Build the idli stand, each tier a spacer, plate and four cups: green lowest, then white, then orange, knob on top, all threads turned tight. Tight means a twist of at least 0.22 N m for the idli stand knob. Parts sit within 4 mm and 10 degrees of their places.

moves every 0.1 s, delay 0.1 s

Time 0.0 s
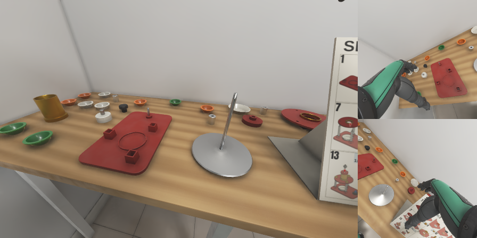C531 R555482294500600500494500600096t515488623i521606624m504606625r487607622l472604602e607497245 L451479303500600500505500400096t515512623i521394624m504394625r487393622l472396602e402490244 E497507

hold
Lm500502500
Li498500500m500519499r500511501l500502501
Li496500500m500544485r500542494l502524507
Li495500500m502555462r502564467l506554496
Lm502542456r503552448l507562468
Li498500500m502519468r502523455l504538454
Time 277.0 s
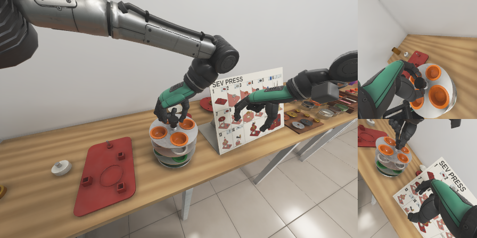C540 R558567324500600498428501569064t515508625i523586625m506586626r490540566l478539559e625535242 L494563326500600500599500488034t515477624i524428625m506429625r490460566l478461560e447497286 E500532

L500500499500542500500t500494499i499501500m500502499
L500500499500549500500t501481495i499506499m499508497r500500498l501499498e465493491
L499499500501553500500t503470490i498512497m499513495r500500497
L499499501501553500500t502472490i499513496l501499497
L500499501501553500500t501474492r500500497e451506489
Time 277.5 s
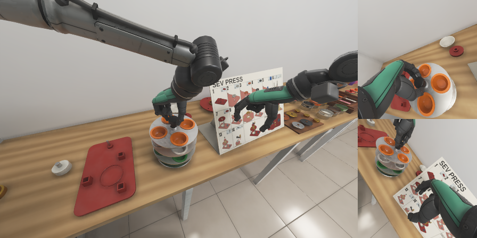C540 R558567324500600498428501569064t515508625i523586625m506586626r490540566l478539559e625535243 L494563326501600500564500423027t516474624i524431625m506432625r490460564l479461558e431493282 E500532

L500499501500553500500t501477493i499511497m500511496r500500497l500500498
L500499501500553500500t501480494i499509498m500509497r500500497l500500498
L500499501500553499500t501484496i499507499m501507498r500500497l500500498e454525489
L500499500500552499500t500487497i499505499m501506498l500499498
L500500500500551500500t500490498i499504499m501504499r500499497l500499498
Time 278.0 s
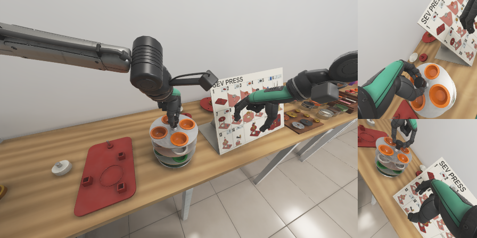C540 R558567324500600498428501569064t515508625i523586625m506586626r490540566l478539559e626535243 L494563326500600500474500403027t516474624i524432625m506432625r490460560l479460555e407501277 E500532

L500500500501550500500t499493498i499503499m500504499l500499498
L500500500501549499500t500494499m500503499l500499498
L500500500500549499500m500504499r499499499
L500500500500551500500t500490498i499505499m500505498
L500500500501552500500t500487497i499506499m500507498r500498499
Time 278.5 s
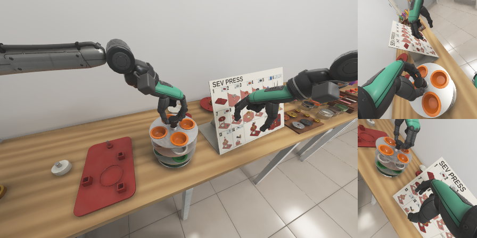C540 R558567324500600498428501569064t515508625i523586625m506586626r490540566l478539559e626535242 L494563326500600500409500459029t515475624i524431625m506432625r490459557l478459552e398516278 E500532

L500500500500553500500i499507499l500500499e525518523
L500500500500554500500
L500500499501554500500t500489497
L500500499501554500500t499490498i499506499m500506498e545506523
L500500499500554500500t499491498i500505499m500505498
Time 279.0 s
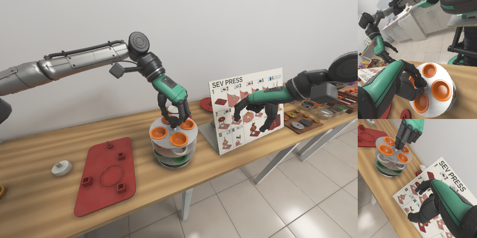C540 R558568324500600498428501569064t515508625i523586625m506586626r490540566l478539559e625535243 L494564326501600501413500550028t515474624i523431625m506432625r490457556l478458551e411527289 E500532

L499500500500548500500
L499500500500538500500t500492499i500504499m500504499e535498509
L499500499501524501500t500493499
L499499499501511501500i499503499l501500501
Lt500494498i499502499m500503499r499500501
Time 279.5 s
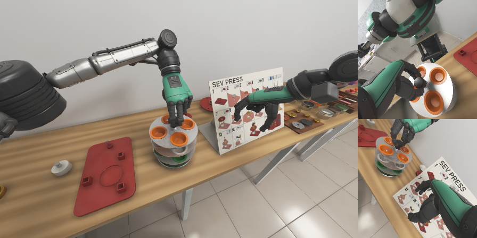C540 R558568324500600498428501569064t515508625i523586625m506586626r490540566l478539559e625535243 L494564326501600500470500595029t515475625i524431625m506432625r490457556l478458551e430527296 E500532

L499500500t500495499r500501502l501501502
Lt500496499m501502499
L499499500500496501500t500498500i500501500m500501500
L499499500500490501500t500500501i500500501m500501500r500499499l500499499
L499499500500481501500t500501500i500499500m500499500l500499499
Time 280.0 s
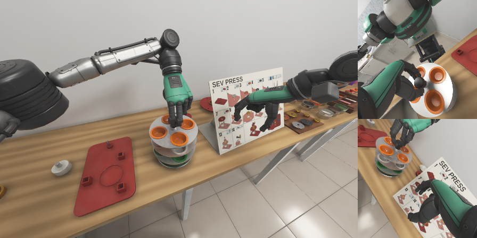C540 R558567324500600498428501569064t515508625i523586625m506586626r490540566l478539559e625535243 L494564326501600500471500596030t514476624i523431625m506431625r490458558l479459553e431526296 E500532

L499500500500472500500t501502500i500498500m500499500
L499500500500461500500t501502500i500498500m500498500r500500499e464498489
L499500500501451500500t500503500i500497500m500497500
L499499500501446500500i500498500
L499500499500444499500i500499500e455491475
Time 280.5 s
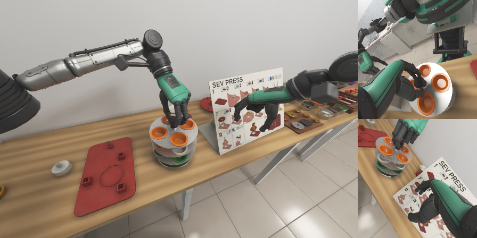C540 R558568324500600498428501569064t515508625i523586625m506586626r490540566l478539559e625535242 L494564326499600501424498565035t515478625i524428625m506428626r490457557l478459552e416526292 E500532

L500499499500444499500t500501500i500501500r500501502l500501501
L500499499501444499500r500502504l500502503
L501499499501447499500i500501500r500501504e480473476
L501499499501449499500r500500503l501502503e489465478
L500499499501451499500r500500502l501500502
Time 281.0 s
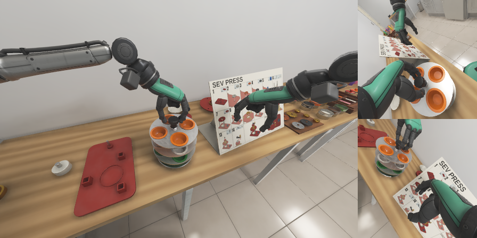C540 R558567324500600498428501569064t515508625i523586625m506586626r490540566l478539559e626535243 L494564326499600500404499472038t514480625i524428625m506427626r490459560l478460554e399518279 E500532

L500499499501452500500t501500500i500499500r500500502e509466490
L500500500500451500500l500500502
L501499500500448500500r500500502e529467502
L501500500501446500500l500500502
L501499500501444500500r499500502l500500502e548471508
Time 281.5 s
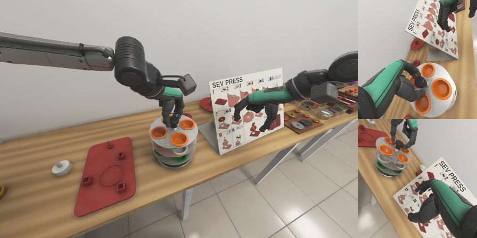C540 R558568324500600498428501569064t515508625i523586625m506586626r490540566l478539559e626535243 L494564326500600500460500408038t515480625i524427625m506427626r490459563l479461557e405501275 E500532

L500500500500444500500
L500500500500444501500r500501501e556484511
L501499500500444501500r500501501
L501499499500443501500e553497510
L501500498499444500500
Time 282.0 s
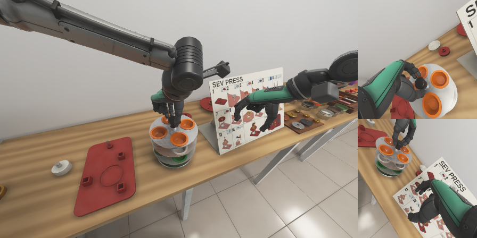C540 R558567324500600498428501569064t515508625i523586625m506586626r490540566l478539559e625535243 L494563326500600501555501416038t515480625i524427625m506427626r490460565l478461559e429491280 E500532

L501501498499444500500t500499499e545505507
L500501499499446500500
L501499499500455501500
L500500499499467500500e517510506
L500500499499482500500
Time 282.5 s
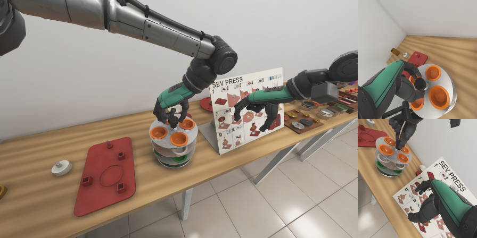C540 R558568324500600498428501569064t515508625i523586625m506586626r490540566l478539559e625535243 L494563326500600501600500496037t515480624i524427625m506427626r490460566l478461559e449494284 E500532

L500500499500493500500
hold
hold
hold
hold
L500499500499506499500t500496501i500505500m500505500
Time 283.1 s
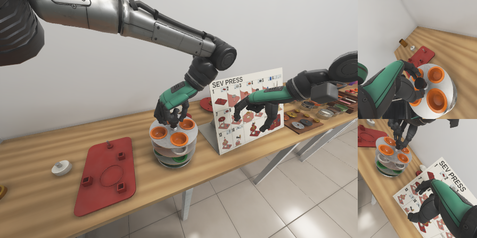C540 R558568324500600498428501569064t515508625i523586625m506586626r490540566l478539559e625535243 L494564326499600501599500512037t515479624i524427625m506427626r490460566l478461559e452496285 E500532

L501499500499513499500
L500499500500523499500t500496500
L500500500500533500500t500497499i500501500m500502499
L499500500500544500500t500491498i499504499m500504498r500500498l501499498e476487491
L500500500500551500500t500485496i499507498m500507497r500500497
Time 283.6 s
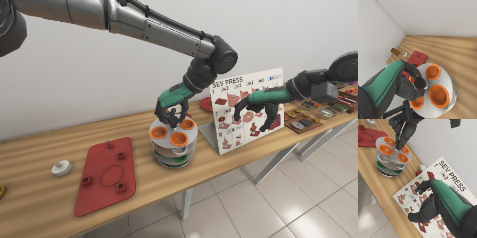C540 R558568324500600498428501569064t515508625i523586625m506586626r490540566l478539559e625535243 L494564326500600500598499481031t516477625i524431626m506431626r490460566l478461559e447493283 E500532

L499499499501555500500t500482495i499508498m500508497l501499497
L499499500501556499500t500482495r500500497e453496489
L499499500500556499500t500481495i499509498m500510497r500500497l500500498
L499499500500556500500l500500498e446510490
L499499500500556500500t499482495m500509497r500500497l500500498
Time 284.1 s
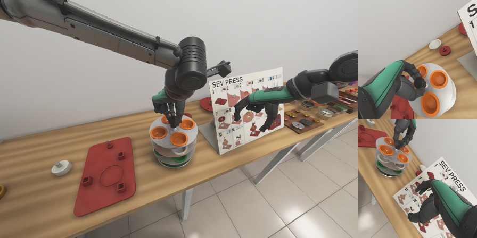C540 R558568324500600498428501569064t515508625i523586625m506586626r490540566l478539559e625535243 L494564326500600500541500409027t516475624i524432625m506432625r490460561l479460556e426490278 E500532

L499500500500555499500t499484496i499508498m500508497l500499498e449523490
L499500500500554499500t499486497i499507499m500507498r500499497l500499498
L499500500500552499500t499489497i499505498m500506498l500499498
L499500501500550499500t498491498i499505499m500505499r500499498l500499498
L499500501500548499500t498493499i500504499m500505499r500499499
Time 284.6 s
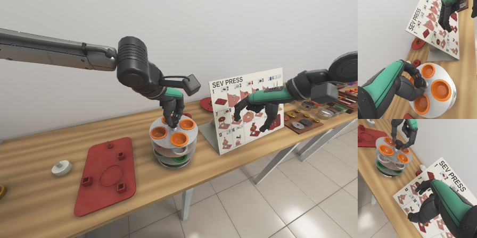C540 R558568324500600498428501569064t515508625i523586625m506586626r490540566l478539559e626535243 L494564326499600500447500415028t516475624i524432625m506432625r490459558l478459552e403503275 E500532

L499500501499547499500t498492498i500505499m500505498r500499499
L500500501499548499500r500499499
L499500501499549499500t499492498i499504499m500505498r500499499
L499500501499552500500t499493498e520524523
L500500501499555500500t499490498i499505499m500506498
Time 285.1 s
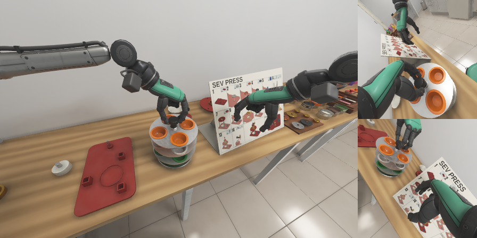C540 R558568324500600498428501569064t515508625i523586625m506586626r490540566l478539559e626535243 L494564326500600501401500486028t516475624i524432625m506432625r490458556l478458551e399519280 E500532

L500500501499556500500t499488497i499507498m500508497e540515528
L500500501498553500500t499485496i499508498m500509497
L500500501498540500500
L500500500498527500500i499508498e526502511
L500499500499520500500t498486497
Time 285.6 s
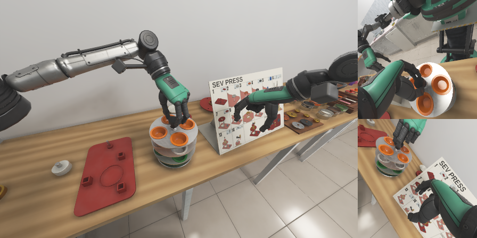C540 R558568324500600498428501569064t515508625i523586625m506586626r490540566l478539559e625535243 L494564326501600501427500569028t516474624i524432625m506432625r490457556l478458551e417526292 E500532

L500499500499519500500
L500499500500519501500t498492498i499505499m500506498
L500500500500520501500t499491498i499506499
L500500500500523500500e522498505
L500500500499524500500t499490498m500507498
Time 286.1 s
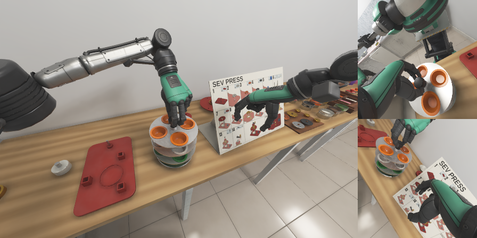C540 R558567324500600498428501569064t515508625i523586625m506586626r490540566l478539559e625535243 L494563326501600501456500590028t515475624i524432625m506431625r490457556l478458551e426526295 E500532

L500499500500516501500t499492498i499505499m500506498
Lt499491498
Lt499495499i499503499m500504499
L500500500i499504499
L500500501499498500500t499497499i500502499m500503499
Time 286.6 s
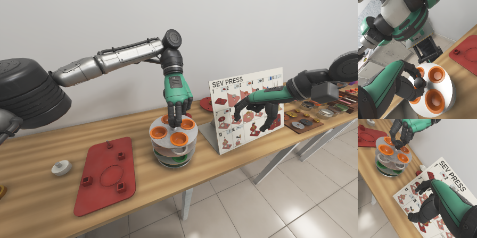C540 R558568324500600498428501569064t515508625i523586625m506586626r490540566l478539559e625535243 L494564326500600500478500597028t515475624i524432625m506432625r490457556l478458551e432526296 E500532

L500500500499493500500t500499500i500501500m500501500
L500500500500487500500t500501500i500499500m500499500
L500500500500477500500m500499500e480498496
L500500500500466500500t500502500i500498500m500498500
L500500500500455500500i500498500m500498500e458497487
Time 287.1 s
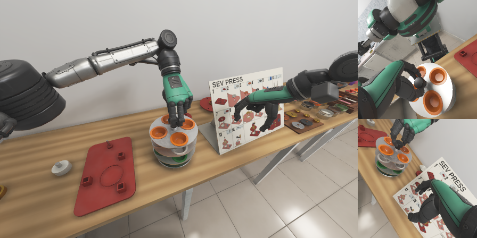C540 R558568324500600498428501569064t515508625i523586625m506586626r490540566l478539559e625535243 L494564326500600500460500592031t515477624i524430625m506430626r490457556l478458551e428526296 E500532

L500500500501447500500t501503500i500497500m500497500
L499499499500443500500r500501502l500501501e451491476
L499498499500443499500t500501500r500503503l500500503
L500499499501443499500r500502506l500501503
L501500499501444499500r500501504l501502506e472477473
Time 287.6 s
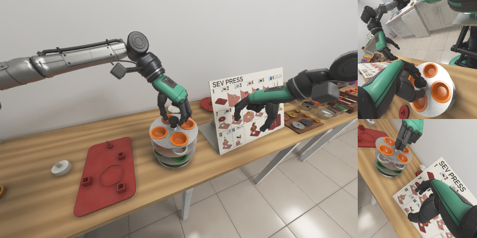C540 R558567324500600498428501569064t515508625i523586625m506586626r490540566l478539559e626535242 L494564326499600500403499524037t515479624i524427625m506427626r490459558l478459552e406523286 E500532

L501499499501447499500r500500503e484466475
L500498499500450500500r500500502l500500503
L500499499500452500500r500500502l500500502e506461484
L501499500501453500500r500500502
L500500500501451500500r500500502
